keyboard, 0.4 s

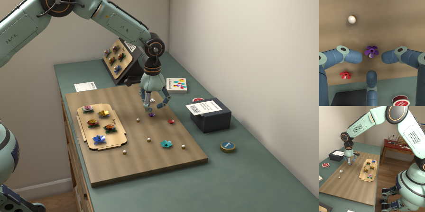R -20 703 1234, 0 100 0, 33 0 94, 33, tips 0 -25 133, 21 13 133, -21 12 133. Base. Camera 761, 0 49 87, 100 -1 0

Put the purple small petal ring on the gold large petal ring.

> f23 e1
